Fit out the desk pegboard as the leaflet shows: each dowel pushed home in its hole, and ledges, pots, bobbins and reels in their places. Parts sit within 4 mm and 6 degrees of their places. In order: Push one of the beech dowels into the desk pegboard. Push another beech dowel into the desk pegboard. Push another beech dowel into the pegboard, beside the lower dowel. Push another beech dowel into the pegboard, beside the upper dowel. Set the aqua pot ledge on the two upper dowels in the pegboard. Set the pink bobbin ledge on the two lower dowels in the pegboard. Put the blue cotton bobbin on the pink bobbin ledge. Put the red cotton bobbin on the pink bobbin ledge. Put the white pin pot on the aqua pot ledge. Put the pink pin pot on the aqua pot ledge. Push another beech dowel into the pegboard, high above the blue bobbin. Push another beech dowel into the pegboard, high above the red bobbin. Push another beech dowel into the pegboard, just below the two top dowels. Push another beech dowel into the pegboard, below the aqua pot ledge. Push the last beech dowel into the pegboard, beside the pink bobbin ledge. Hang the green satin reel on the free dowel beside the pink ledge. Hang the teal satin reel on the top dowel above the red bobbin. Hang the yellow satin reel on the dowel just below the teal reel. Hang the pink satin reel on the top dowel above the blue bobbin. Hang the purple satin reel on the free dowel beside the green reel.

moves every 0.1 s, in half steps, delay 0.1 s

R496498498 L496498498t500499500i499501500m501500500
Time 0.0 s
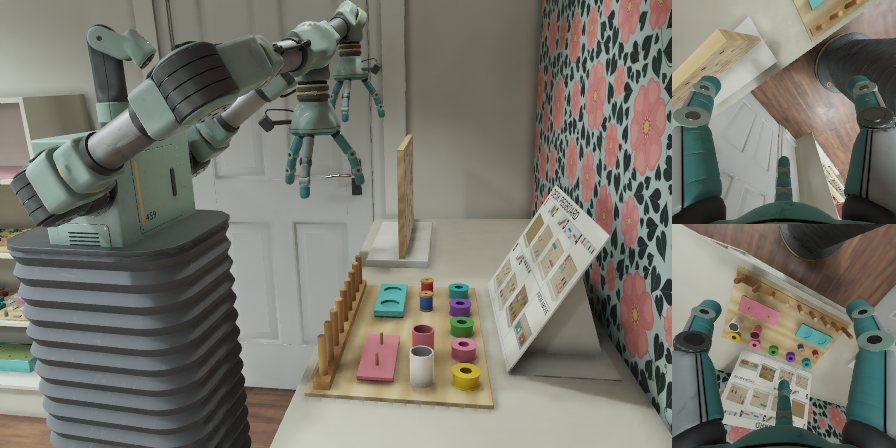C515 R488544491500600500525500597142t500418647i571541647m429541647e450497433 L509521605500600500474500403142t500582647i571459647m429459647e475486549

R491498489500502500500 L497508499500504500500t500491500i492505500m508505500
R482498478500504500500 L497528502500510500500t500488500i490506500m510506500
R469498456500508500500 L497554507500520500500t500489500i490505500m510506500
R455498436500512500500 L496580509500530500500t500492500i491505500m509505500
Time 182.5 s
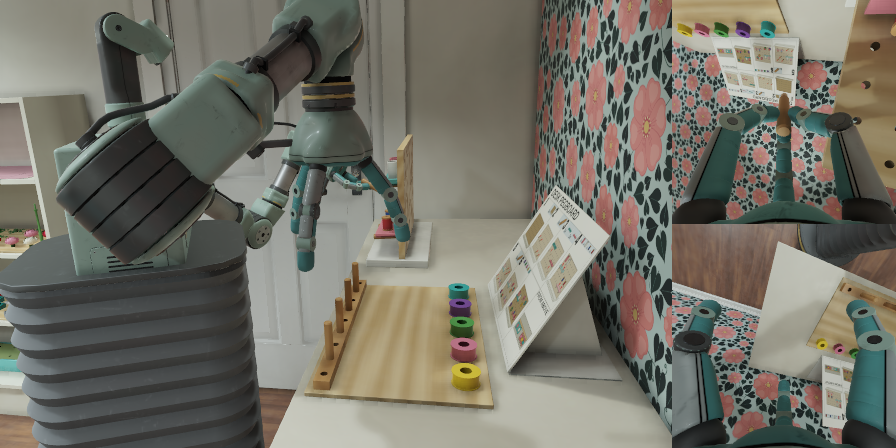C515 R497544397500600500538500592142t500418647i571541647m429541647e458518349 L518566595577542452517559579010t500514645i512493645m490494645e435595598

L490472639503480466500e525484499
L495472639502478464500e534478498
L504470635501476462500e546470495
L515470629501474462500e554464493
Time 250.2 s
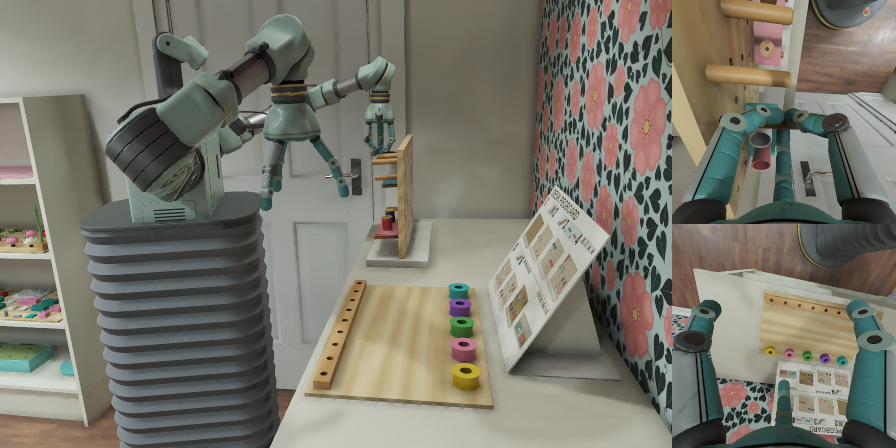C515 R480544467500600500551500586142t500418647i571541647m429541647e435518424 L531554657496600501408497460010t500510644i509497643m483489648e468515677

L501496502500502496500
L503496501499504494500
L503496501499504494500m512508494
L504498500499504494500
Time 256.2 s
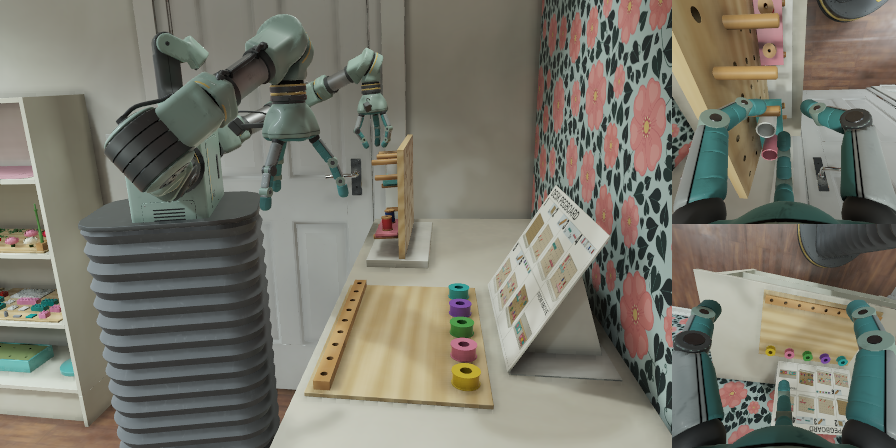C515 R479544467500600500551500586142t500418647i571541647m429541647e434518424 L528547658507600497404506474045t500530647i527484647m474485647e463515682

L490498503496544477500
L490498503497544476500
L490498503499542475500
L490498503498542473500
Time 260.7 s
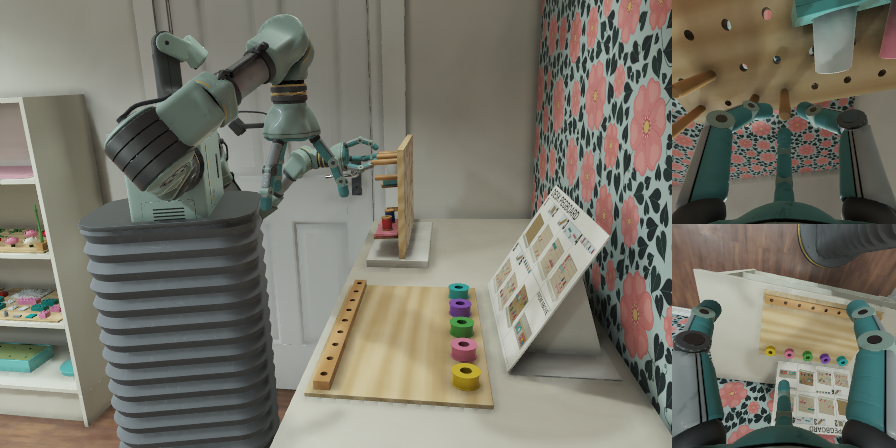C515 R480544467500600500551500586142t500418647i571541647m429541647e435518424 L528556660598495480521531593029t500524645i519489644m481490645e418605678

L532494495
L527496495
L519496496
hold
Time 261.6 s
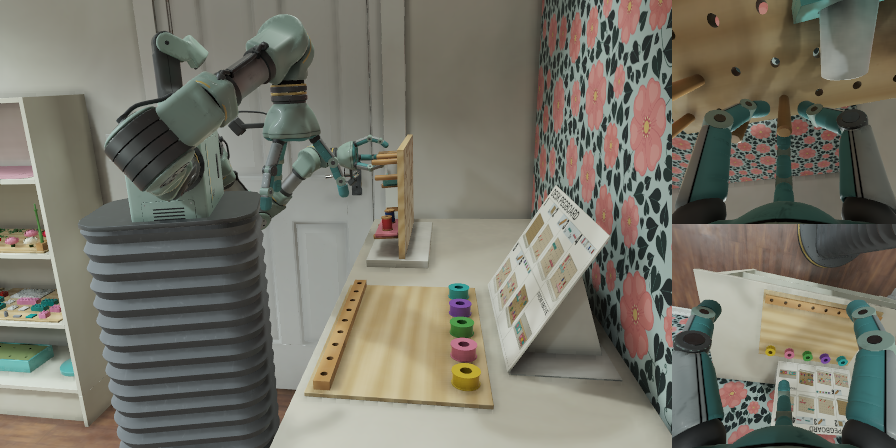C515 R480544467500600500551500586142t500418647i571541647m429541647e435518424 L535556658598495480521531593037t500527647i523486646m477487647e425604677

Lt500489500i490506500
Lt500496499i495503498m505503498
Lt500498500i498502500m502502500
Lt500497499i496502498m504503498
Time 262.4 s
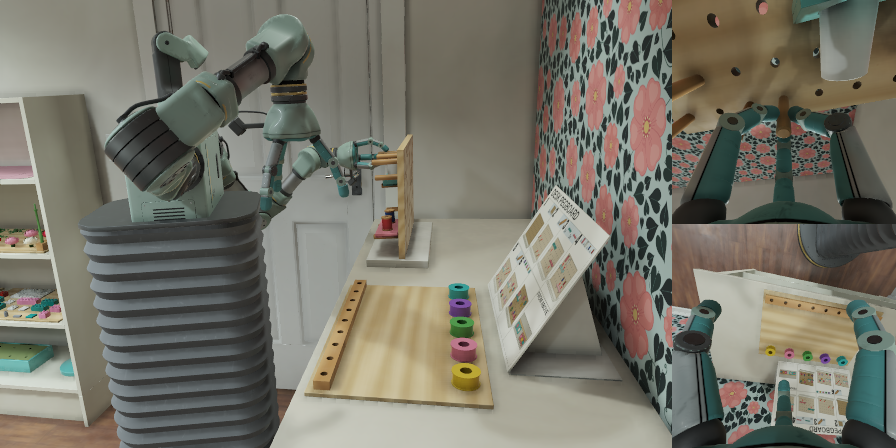C515 R480544467500600500551500586142t500418647i571541647m429541647e435518424 L535556658598495480521531593011t500514646i513493646m489493646e425604677

L461500509497498502500
L453500514490498503500i490506495e464506506
L455498518481498507500e468504505
L464496522472498512500e483500506
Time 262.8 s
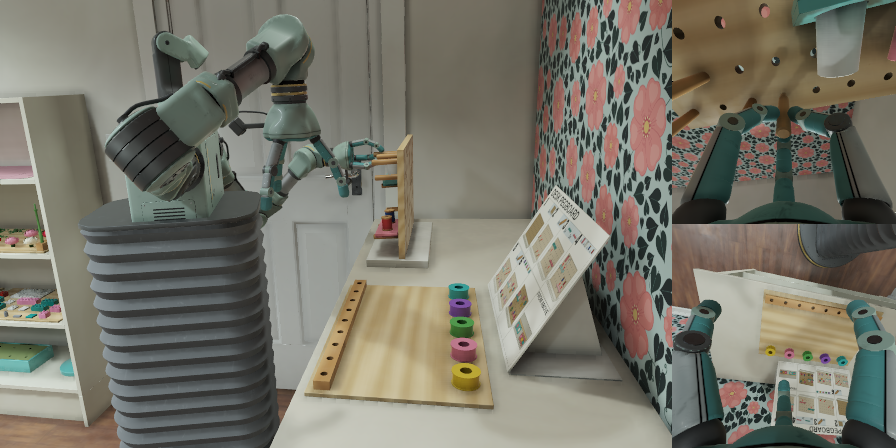C515 R480544467500600500551500586142t500418647i571541647m429541647e435518424 L531556660598496480520533592011t500513646i512493646m489494646e421605678

L475492529464496517500
L485490533459494520500
L488486538457492521500
L486484543456490520500
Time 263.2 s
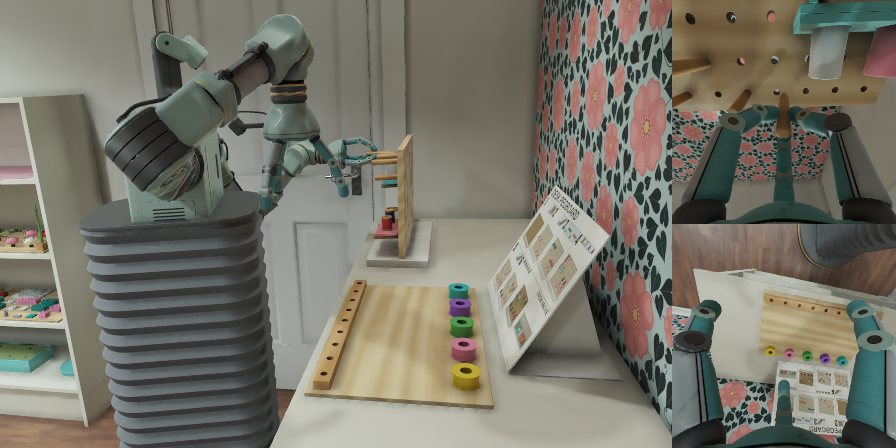C515 R479544467500600500551500586142t500418647i571541647m429541647e435518424 L526556663598500482516548587011t500513646i513493646m489494646e418604680

L482486548455488518500t500493497m509506495
L476488554453488514500
L470494558453486512500e483492510
L462502565452486510500i491505495m509505495e473500505
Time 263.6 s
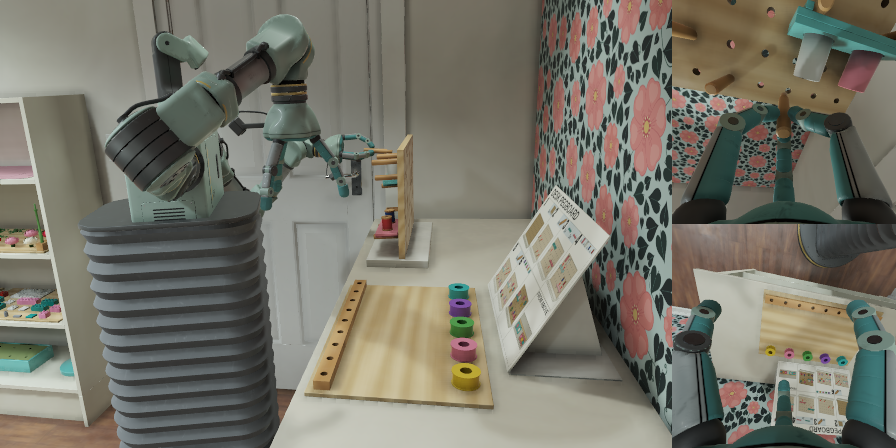C515 R480544467500600500551500586142t500418647i571541647m429541647e435518424 L524554671599508487503571570011t500514646i512493646m489494646e418600684

L454512567453486507500e463510497
L446522572451486504500t500493497i492505496e450518490
L436532576452486501500e439526481
L427540581452486498500e431532471
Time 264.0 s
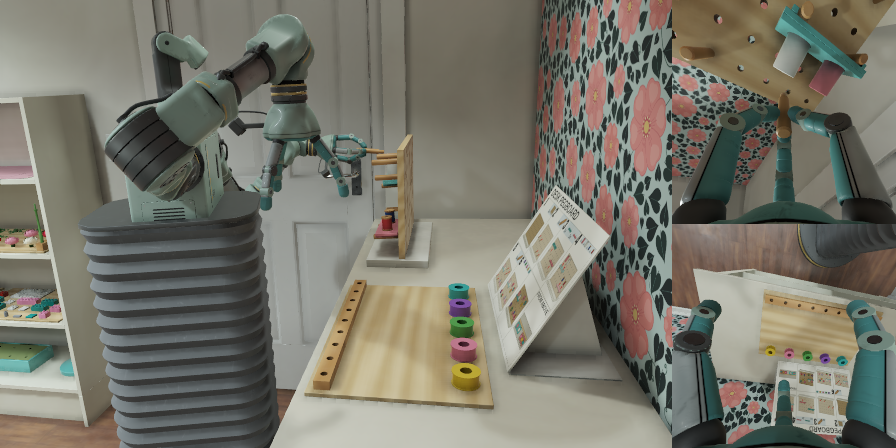C515 R480544467500600500551500586142t500418647i571541647m429541647e435518424 L519555681599510492495586551011t500514646i512493646m489494646e412601684

L419548582451486497500i492504496m508504496e426536463
L412556583453486496500t500494497e424540455
L408564584454486493500m507504496
L406570585455486492500
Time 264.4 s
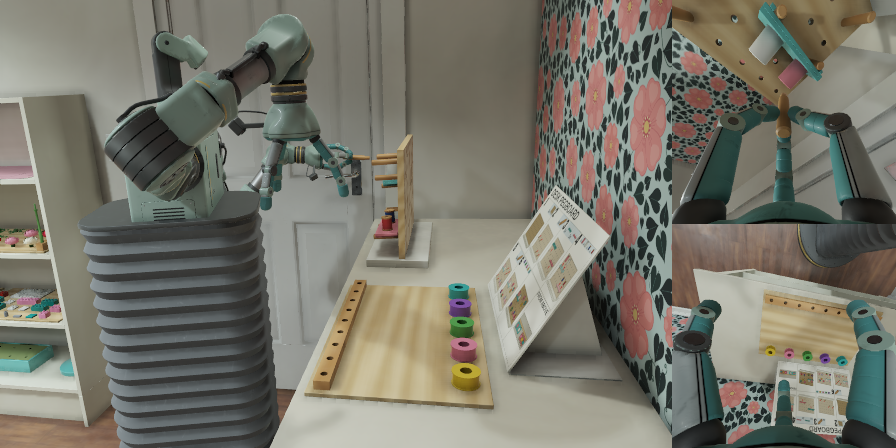C515 R480544467500600500551500586142t500418647i571541647m429541647e435518424 L505563696600508497492597522011t500514646i513493646m489494646e399607679

L406574585454488490500
L406576585454488490500e443528448
L408580584454490490500
L410582582454492490500
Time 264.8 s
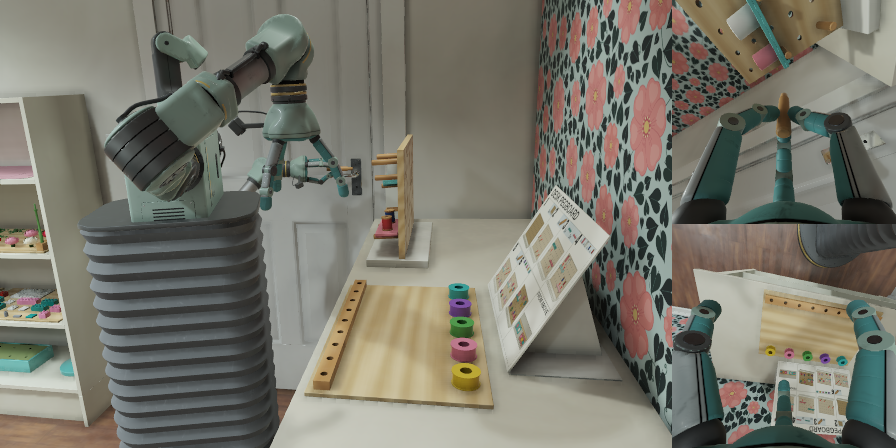C515 R479544467500600500551500586142t500418647i571541647m429541647e435518424 L491575710600504503496600496011t500514646i512493646m489494646e387612671

L414584582454494493500m508505495
L419582582452496494500
L427580581453498496500
L437576578451498497500t500493497i491505495m509505496
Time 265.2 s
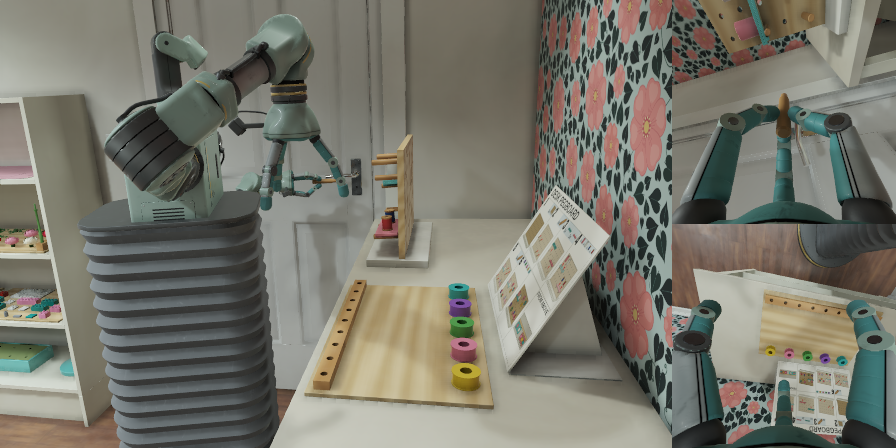C515 R480544467500600500551500586142t500418647i571541647m429541647e435518424 L478587722600501506501596473011t500514646i512493646m489494646e381613666

L451566569456498496500i491506495
L464554557461498498500m509505495
L477536539473500498500
L487520522
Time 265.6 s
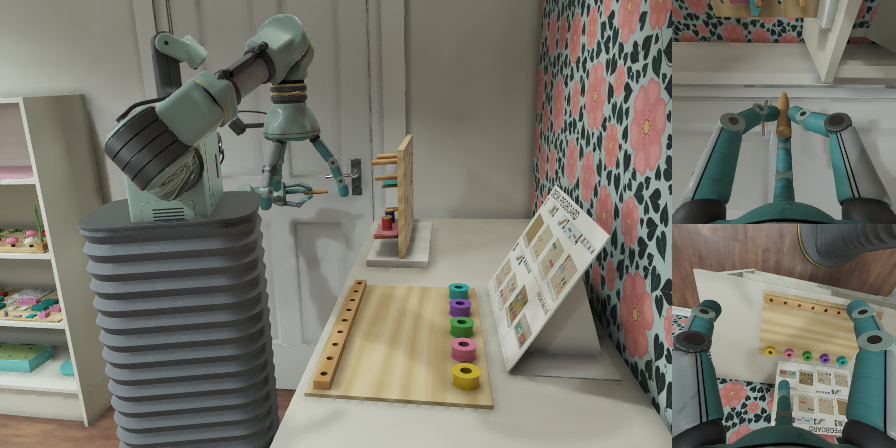C515 R480544467500600500551500586142t500418647i571541647m429541647e435518424 L468601735600500506503585447011t500514646i513493646m489494646e379611669

L493506509493500500500i492504496m508504496
hold
Lt500494497m507504496
hold
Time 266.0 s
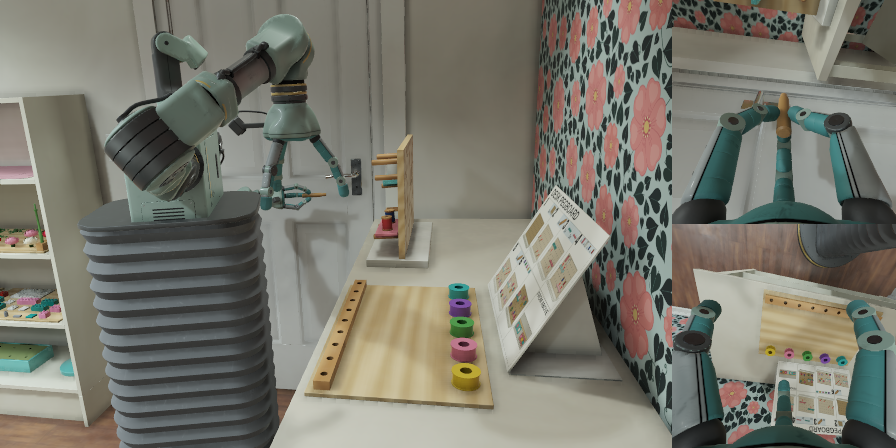C515 R480544467500600500551500586142t500418647i571541647m429541647e435518424 L467603738600500506503581441011t500514646i513493646m489494646e379610671

hold
B502493494
B506480483
Lt500493497m508505496 B510465470
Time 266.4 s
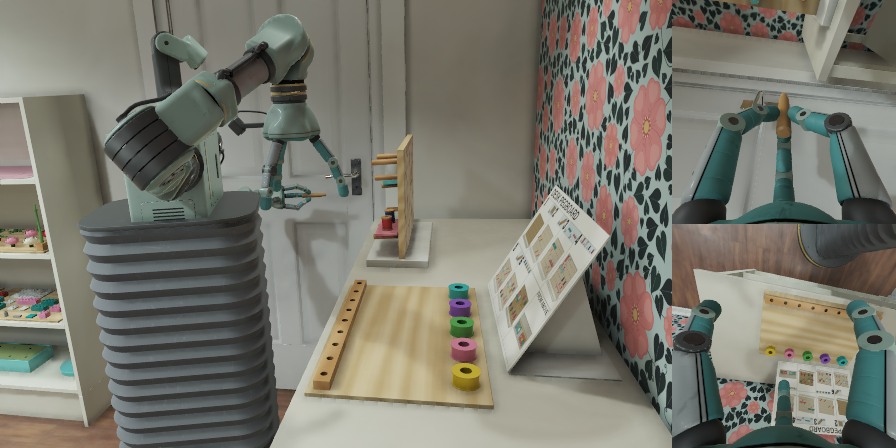C515 R479543467500600500551500586142t500418647i571541647m429541647e434518423 L468604738600501506503580441011t500514646i512493646m489494646e380610670

Li491505496 B512453461
B514444454
Li491505495 B515440450
Lt500494497i492505495m508504496 B514441450
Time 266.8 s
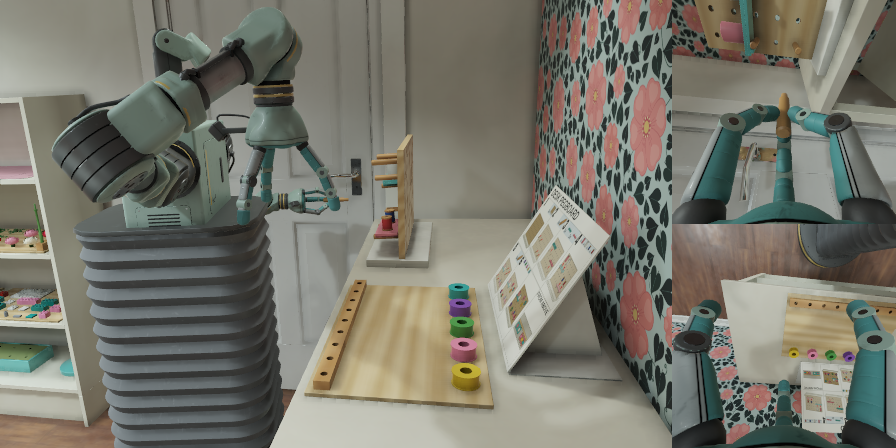C515 R476544445500600500558500581142t500418647i571541647m429541647e425518402 L488604716600501497498581441011t500514646i512493646m489494646e397610653

Li493505496 B513447455
Lm507504496 B511456462
B509468472
Li492505496m508504496 B505482484
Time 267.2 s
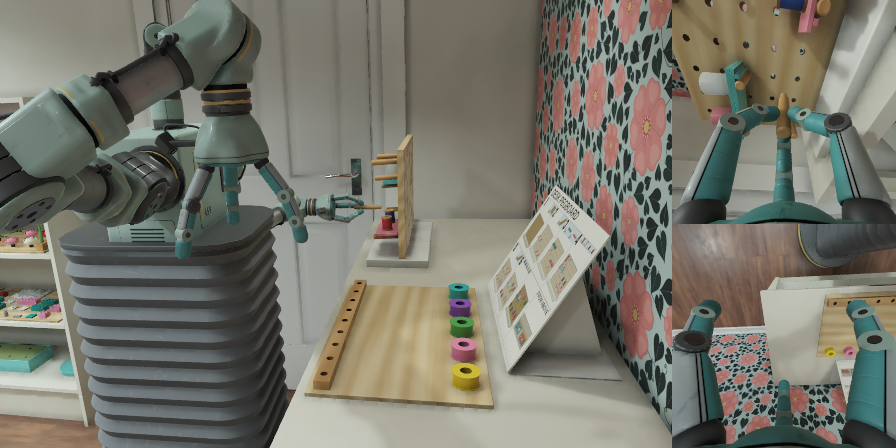C515 R464544408500600501570500572142t500418647i571541647m429541647e411518378 L517602674598501482489581442011t500514646i512493646m489494646e416610631

hold
hold
hold
hold
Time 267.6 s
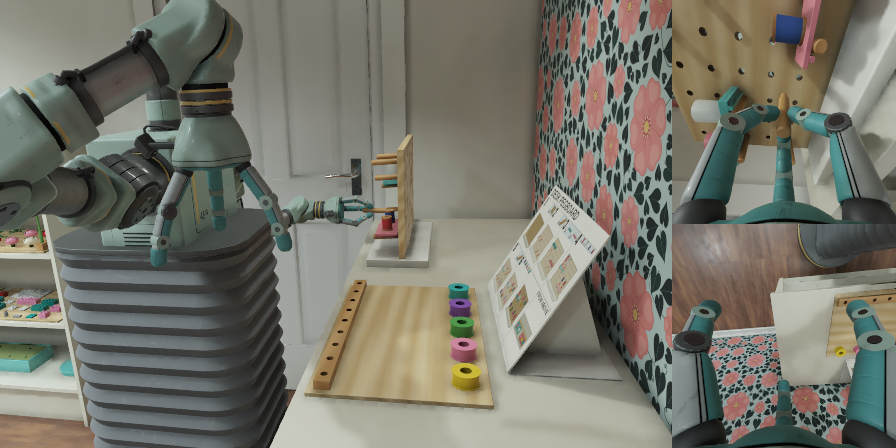C515 R461543403500600500572500570142t500418647i571541647m429541647e407517373 L522603667598501480487580442011t500514646i513493646m489494646e420610626

hold
hold
hold
hold
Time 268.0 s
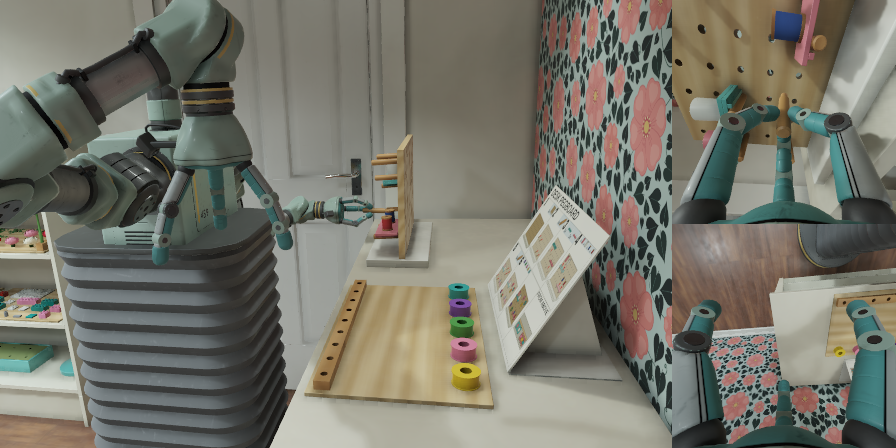C515 R462544403500600500572500570142t500418647i571541647m429541647e407518374 L522603667598501480487581442011t500514646i513493646m489494646e419610626

hold
L504504511491500501500
L513508518483500503500
L524514525471500506500
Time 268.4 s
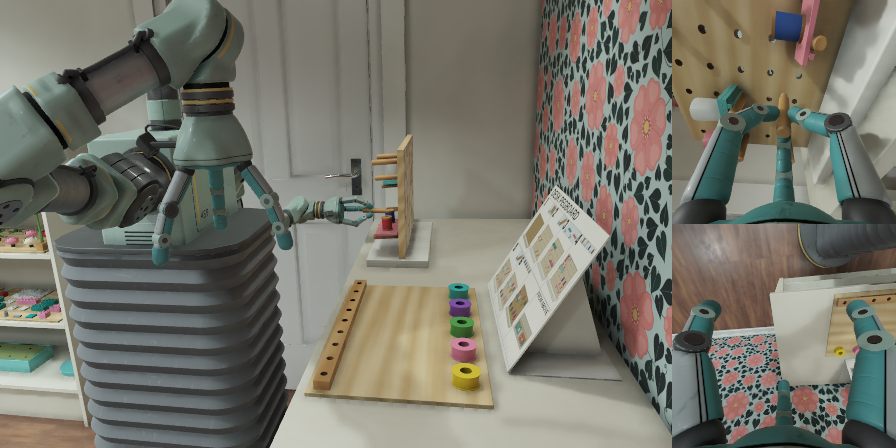C515 R462544403500600500572500570142t500418647i571541647m429541647e407518373 L522604668598501480487580441011t500514646i513493646m489494646e419610626

L532520530462498507500
L535526528462498507500
L535530523466498506500
L531522512477498504500
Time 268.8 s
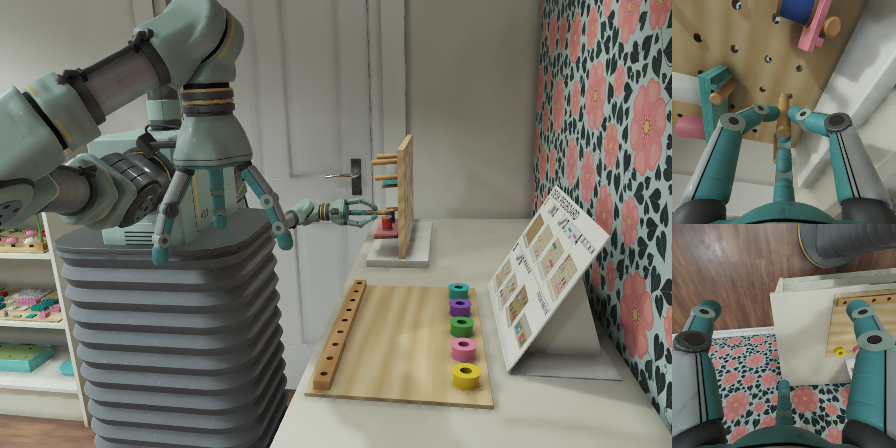C515 R462544403500600500572500570142t500418647i571541647m429541647e407518373 L526607672598500480485568428011t500514646i513493646m489494646e425607629

L524514504
L514504501
hold
L502498499
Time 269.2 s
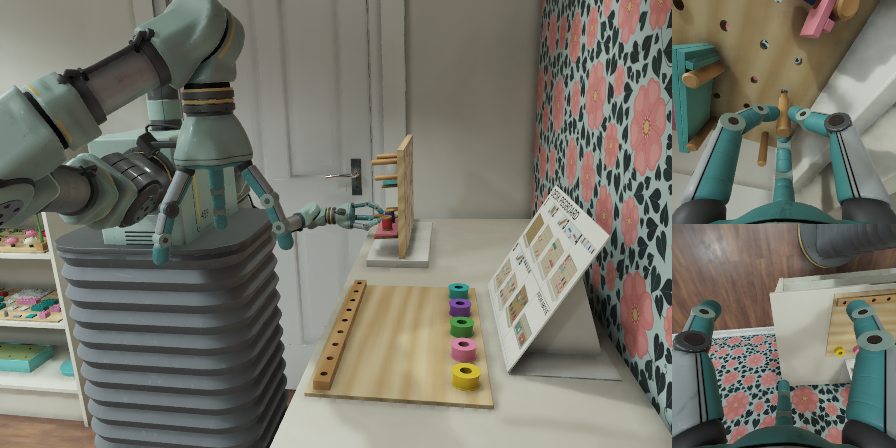C515 R462544403500600500572500570142t500418647i571541647m429541647e407518373 L531610674598500480484560421011t500514646i513493646m489494646e430606630

hold
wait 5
L501496497
L504496495499500498500
L508496493
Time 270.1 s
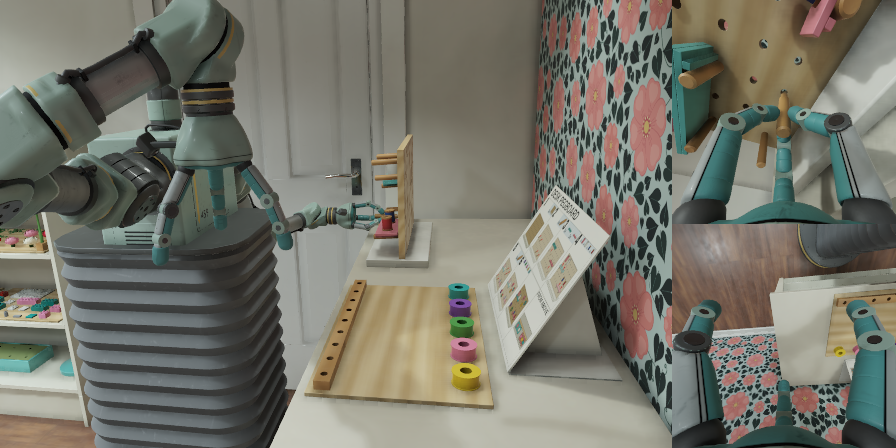C515 R462544403500600500572500570142t500418647i571541647m429541647e407518373 L532610673598500481484560421011t500514646i513493646m489494646e430606630

L509496495
L510496497
L510496497
L512496497
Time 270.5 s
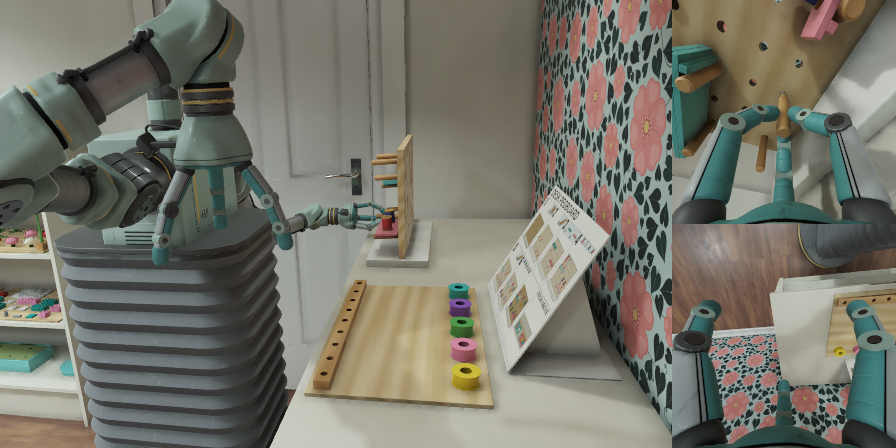C515 R462544403500600500572500570142t500418647i571541647m429541647e407518373 L533610673598500481485559421011t500514646i513493646m489494646e431607630

L514498496
L517498497499502498500
L519500496
L519500496500502496500
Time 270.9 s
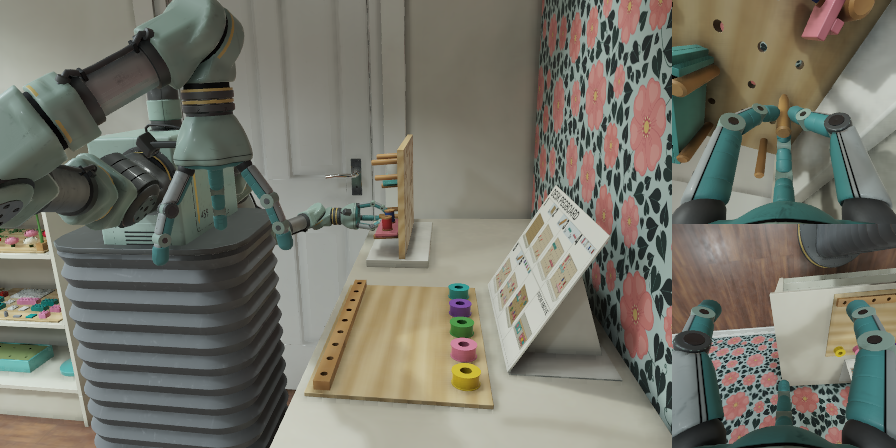C515 R462544403500600500572500570142t500418647i571541647m429541647e407518373 L535610672598500481485559421011t500514646i513493646m489494646e433607630

L517500497
Li491505495m507505496
hold
hold
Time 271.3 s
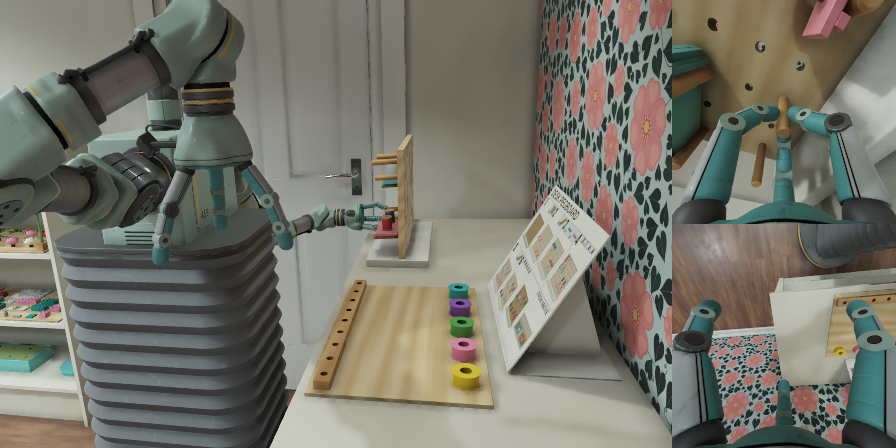C515 R462544403500600500572500570142t500418647i571541647m429541647e407518373 L539611672598498480485559421011t500514646i512493646m489494646e436606630

Lt500493497i491505495m508505496
Li490506495
hold
Lt500496499i495503498m504503498
Lt500501500i499500500m501500500
Lt500502500i501499500m499499500
Lt500503500i502499500m498499500
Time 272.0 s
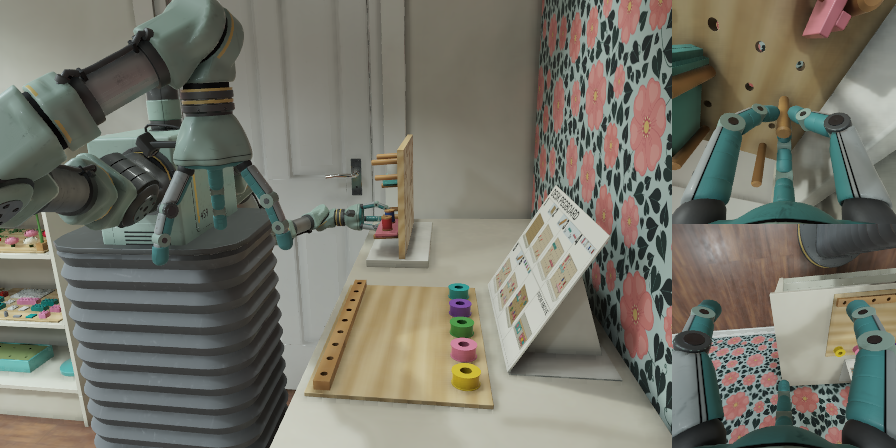C515 R462544403500600500572500570142t500418647i571541647m429541647e407518373 L539611672598498480485560421012t500514646i513493646m488494646e437606630

Lt500503500i503498500m497498500
Lt500508500i507496500m492495500
L496496500t500516500i514492500m485491500
Lt500522500i520489500m480488500
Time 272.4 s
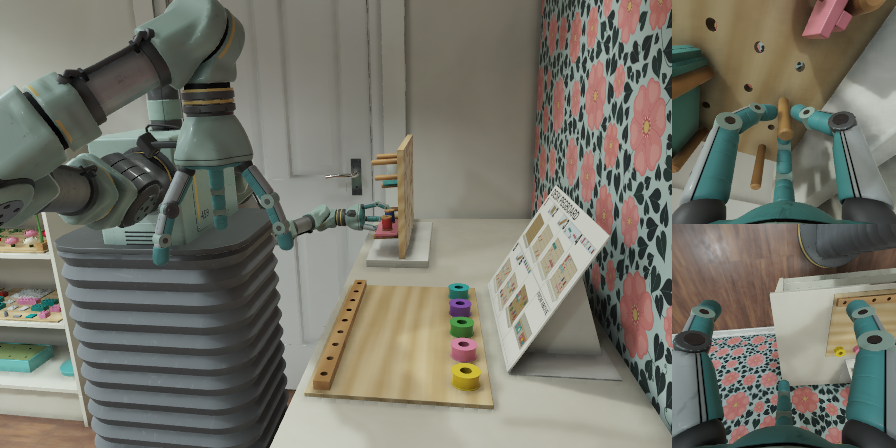C515 R462544403500600500572500570142t500418647i571541647m429541647e407518373 L539611671598498480485560421021t500519646i516491646m485491646e437606630

Lt500525500i524486500m477486500
Lt500520500i519489500m481489500
hold
Li505497500
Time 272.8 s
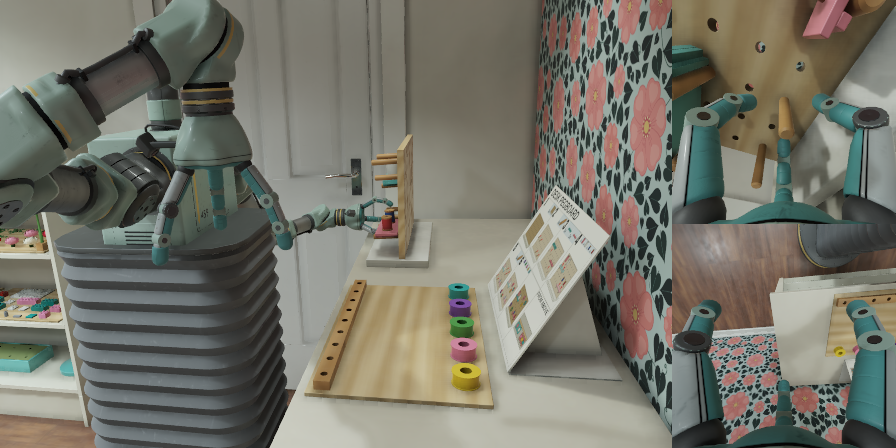C515 R462544403500600500572500570142t500418647i571541647m429541647e407518373 L539610672598498480485560421076t500547647i540477646m461477647e437606630

hold
hold
L494498501
L483498503
L465498505
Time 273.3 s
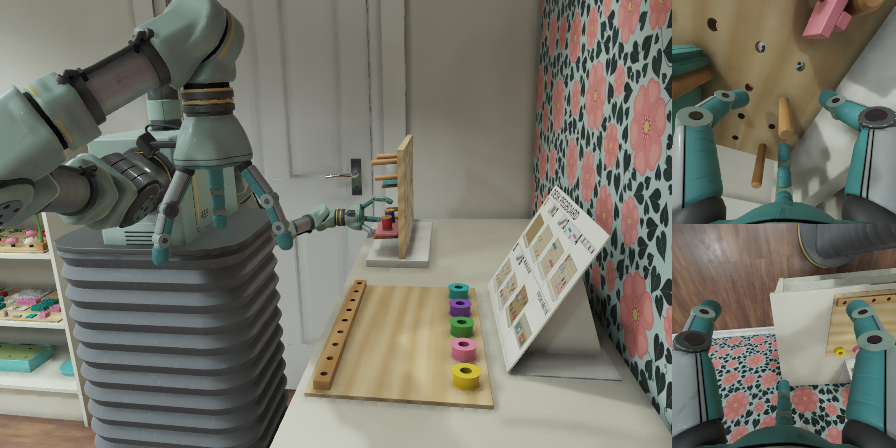C515 R462544403500600500572500570142t500418647i571541647m429541647e407518373 L539610672598498480485560421087t500552646i545474646m455474646e437606630

L443498506
L422498498506500499500
L405498485512500497500
L396496460520500495500
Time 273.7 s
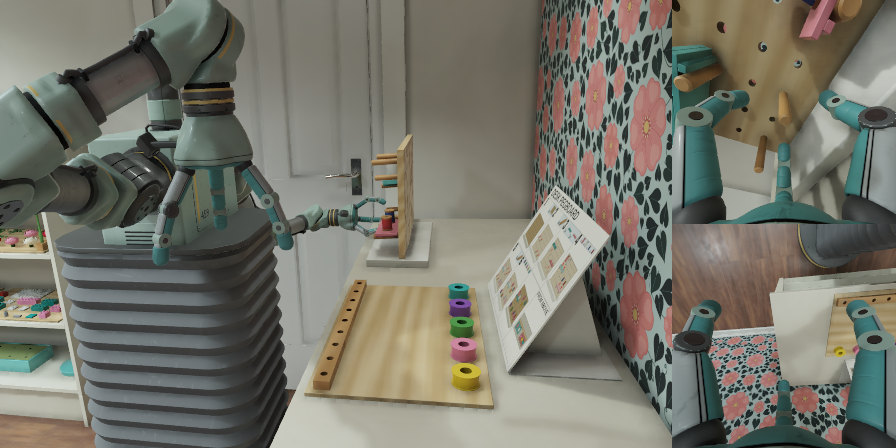C515 R462544403500600500572500570142t500418647i571541647m429541647e407518373 L531611672598498480485560421087t500552646i545474646m455474646e430607629

L395492430526500493500
L406488402533500492500
L424484382535500493500
L447484369535502493500
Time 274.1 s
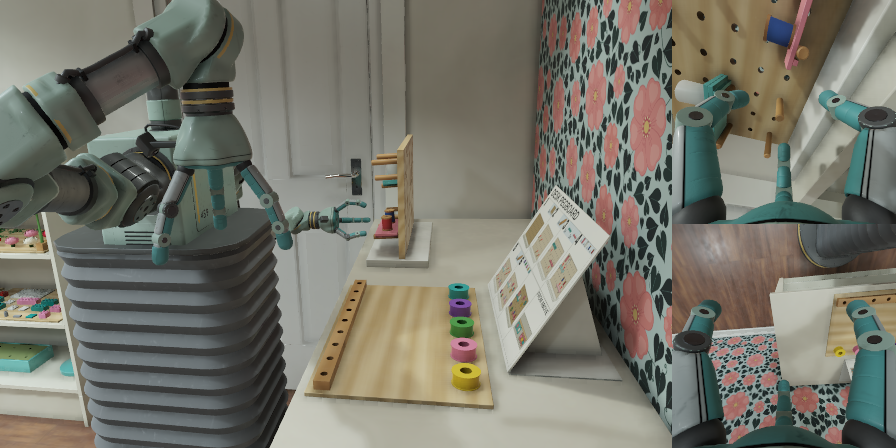C515 R462544403500600500572500570142t500418647i571541647m429541647e407518373 L515610664598498480487570430087t500552646i545474646m455474646e414613620

L465482360535502493500
L481482355533502492500
L494482354533502492500
L506482354532504495500e486530399
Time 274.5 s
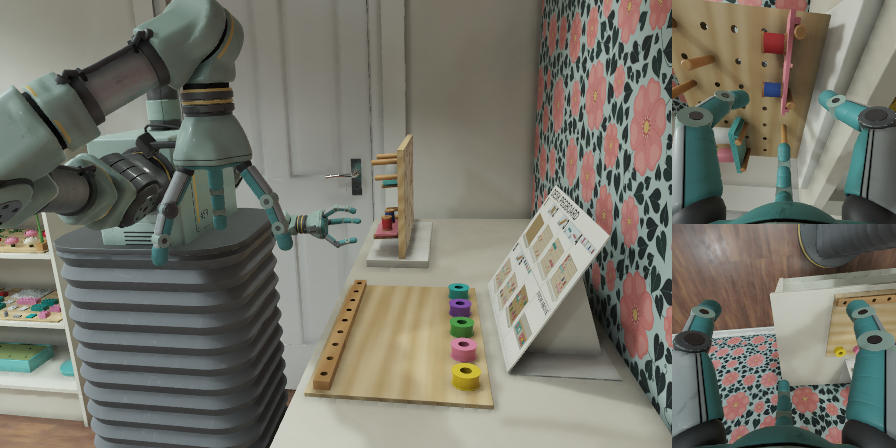C515 R462544403500600500572500570142t500418647i571541647m429541647e407518374 L508608642598498480490583445087t500552646i545474646m455474646e403620604

L516482355531510498500e496522416
L522484363530518503500e501514451
L526486372528526511500e504504491
L527488386526532517500
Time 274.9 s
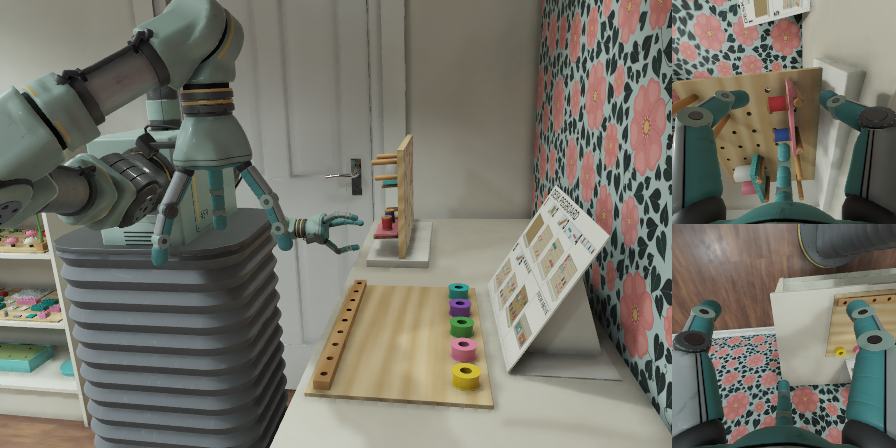C515 R462544402500600500572500570142t500418647i571541647m429541647e407518373 L509605618597501476490592462087t500552646i545474646m455474646e400624589

L530488398522538522500
L531490404519540524500
L533492408517542525500e546478596
L537492406516542523500e564478595
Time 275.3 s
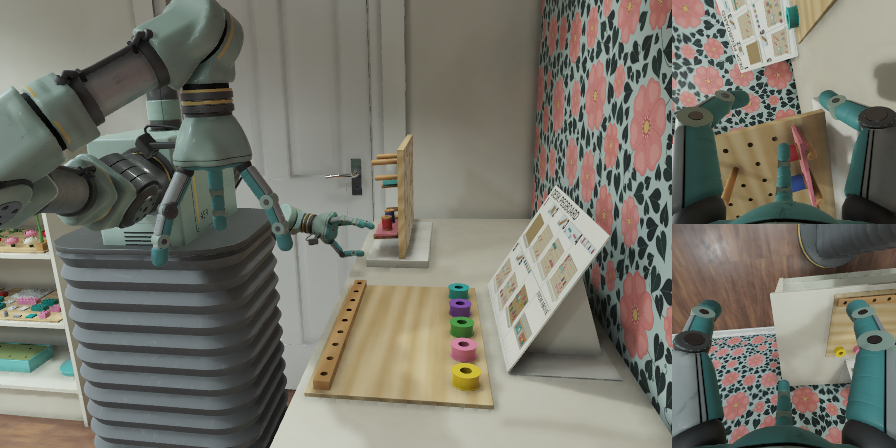C515 R462544402500600500572500570142t500418647i571541647m429541647e407518374 L514604599590515458474594478087t500552646i545474646m455474646e403622596

L541494401514544524500e585476594
L545494393514542527500e606474590
L550494386514542527500e627470580
L554494381514540527500e646468564
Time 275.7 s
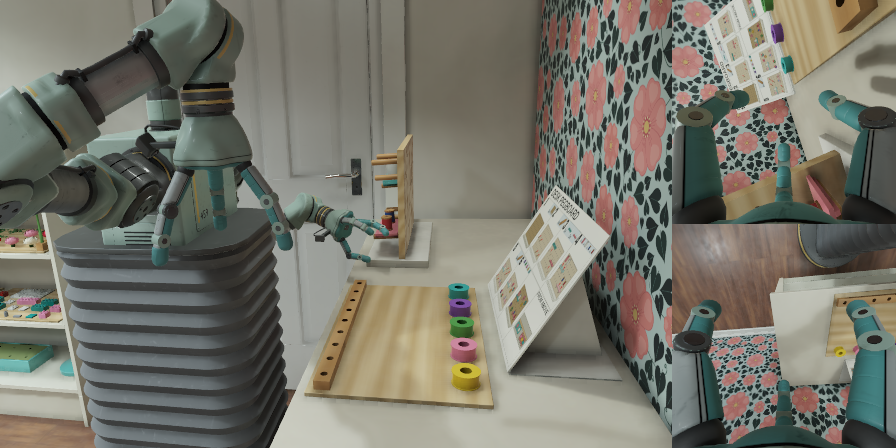C515 R462544403500600500572500570142t500418647i571541647m429541647e407518373 L519604584577529443460591492087t500552646i545474646m455474646e415619611

L557496377515536526500e661466546
L560500375515532526500e669466522
L563502371518528526500e674464498
L567502371522524524500e677462473
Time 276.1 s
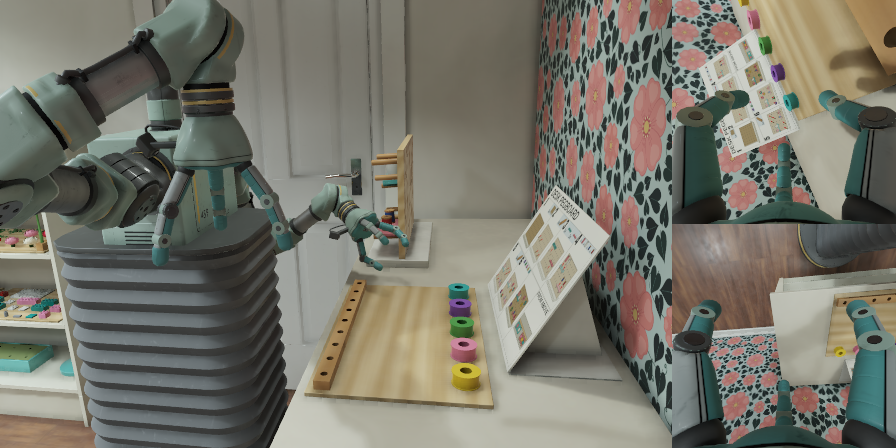C515 R462544403500600500572500570142t500418647i571541647m429541647e407518373 L529604561555546430446583512087t500552646i545474646m455474646e439614619

L569502370525522522500e677458449
L567504371530518522500e672456429
L565506372534514522500e666450412
L561508377538512521500e653442398
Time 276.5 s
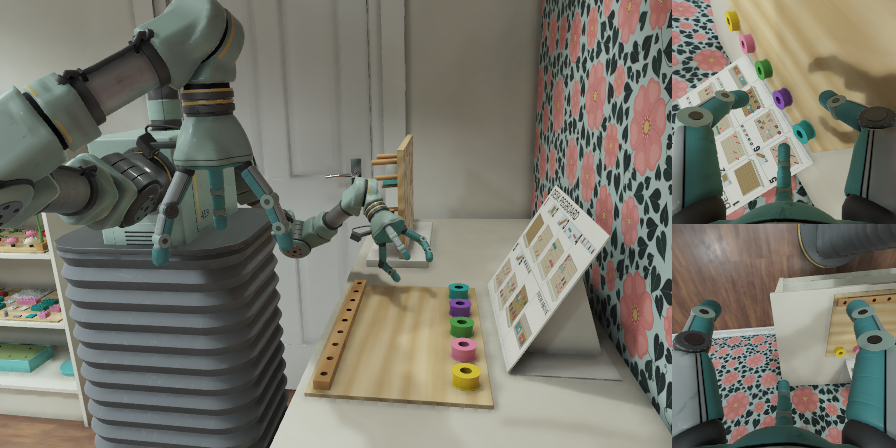C515 R462544403500600500572500570142t500418647i571541647m429541647e407518373 L538605542540559430439574527087t500552646i545474646m455474646e468608613

L557510386542512519500e641434389
L552512396545512517500e626428387
L545514408547512516500e610426385
L539514418547512516500e593424383
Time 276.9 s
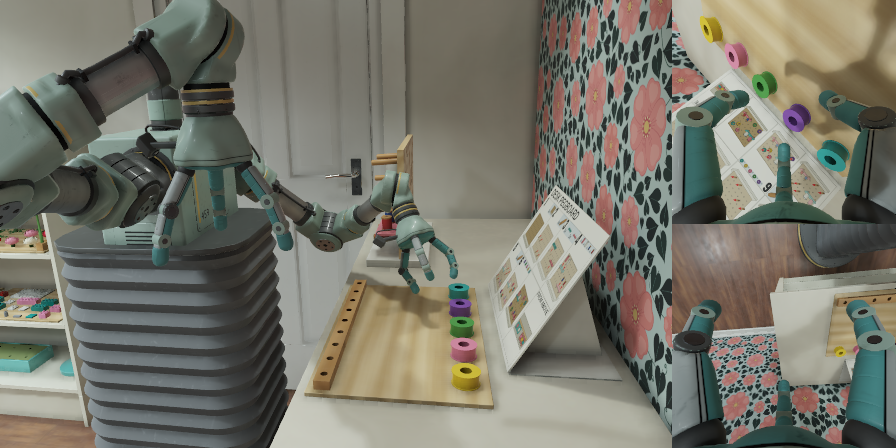C515 R462544402500600500572500570142t500418647i571541647m429541647e407518373 L549609520526579445433556549087t500552646i545474646m455474646e491598595

L533514427547514516500
L530514433547516516500
L524516439546516514500
L520518444544518515500
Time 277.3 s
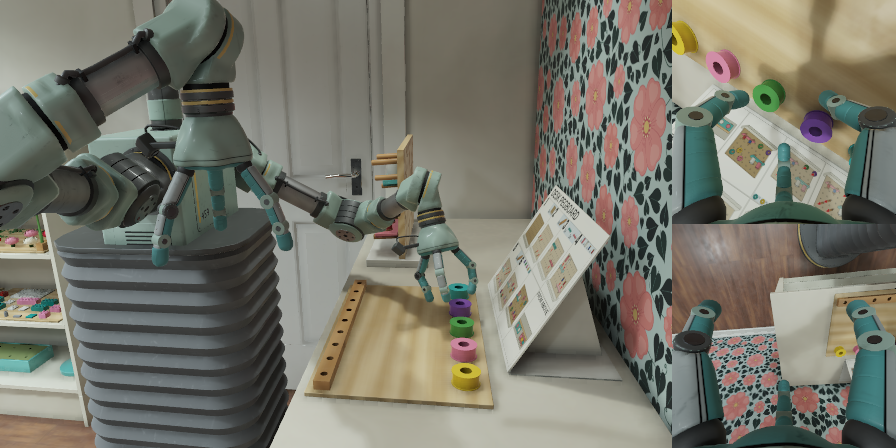C515 R462544402500600500572500570142t500418647i571541647m429541647e407518373 L554612509516592464433537564087t500552646i545474646m455474646e505586577

L518520449542520515500
L514518457539520514500
L509514464533516513500
L504508476524512509500
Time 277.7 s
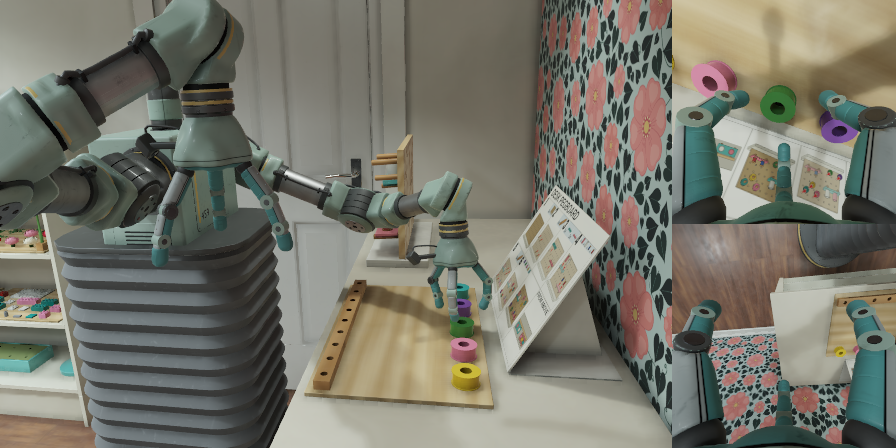C515 R462544402500600500572500570142t500418647i571541647m429541647e407518373 L558616499503599489440511579087t500552646i545474646m455474646e510574557

L500504488
hold
hold
hold
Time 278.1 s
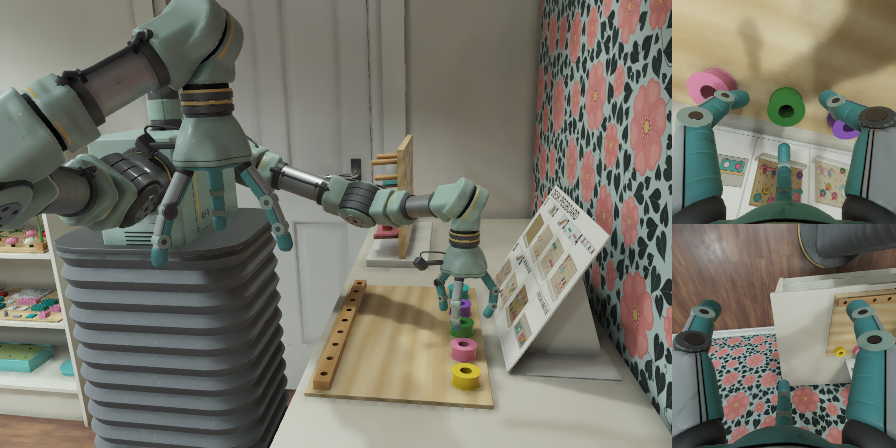C515 R462544402500600500572500570142t500418647i571541647m429541647e407518373 L559618496499600500444500583087t500552646i545474646m455474646e510569546

hold
L497496502
hold
hold
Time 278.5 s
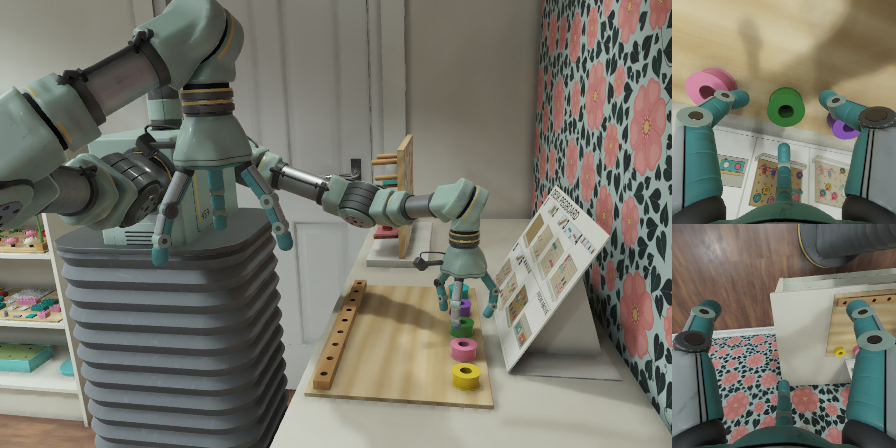C515 R462544403500600500572500570142t500418647i571541647m429541647e407518373 L559618496499600500444500583087t500552646i545474646m455474646e510569546

L494494506
hold
hold
hold
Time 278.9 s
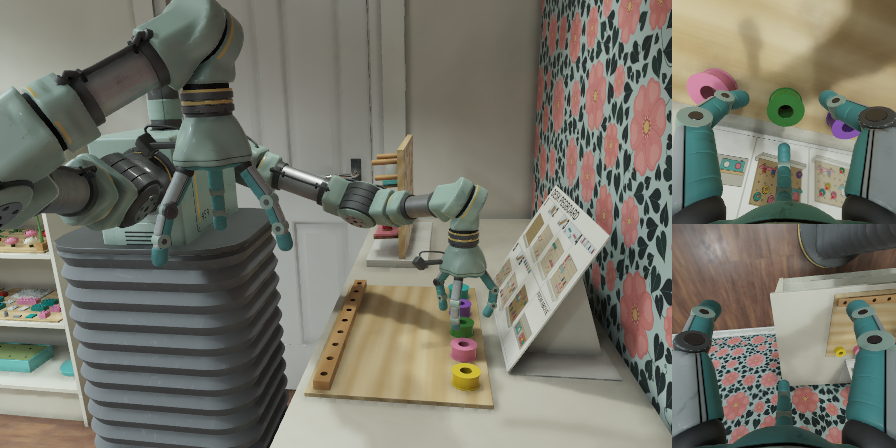C515 R462544402500600500572500570142t500418647i571541647m429541647e407518373 L559617496499600500444500583087t500552646i545474646m455474646e510569547

hold
L498508504t500496500i496502500m504502500
L498520504t500488500i489506500m511506500
L496532505t500488500
L496534505t500488500i490506500m510506500
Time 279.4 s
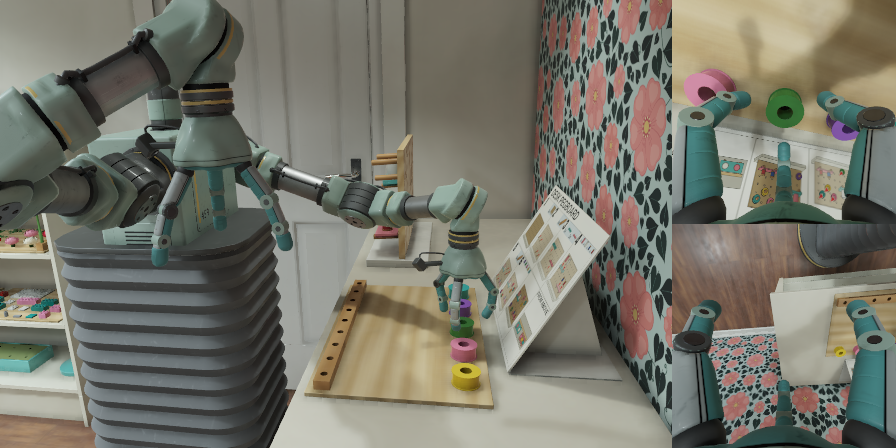C515 R462544402500600500572500570142t500418647i571541647m429541647e407518373 L559619496499600500444500583079t500547647i541476647m459476646e510570547

L498526504t500488500i490506500m510506500
L498516504t500495500i496502500m504502500
L498508504t500496499i494504499m506503499
Lt500497500i497502500m502501500
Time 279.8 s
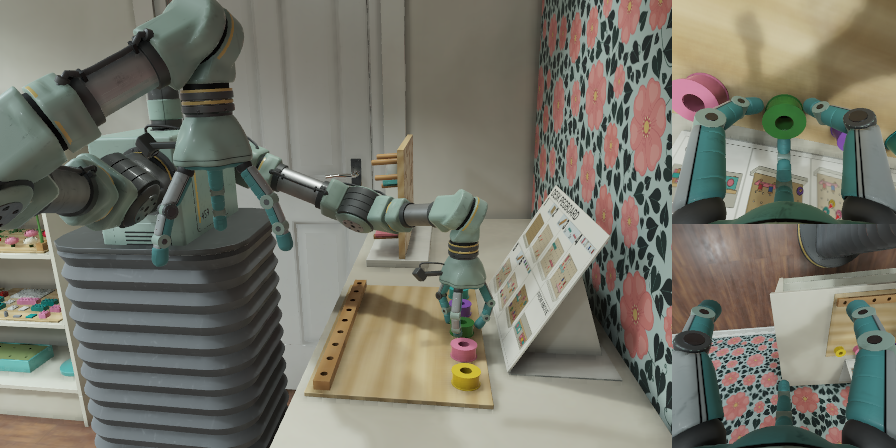C515 R462544402500600500572500570142t500418647i571541647m429541647e407518373 L559624497499600500444500583051t500533647i530483647m470483646e509572547

Lt500496500i496502500m504502500
Lt500499500i498501500
Lt500494498i491505497m508505497
Lt500489496i486509494m514509494
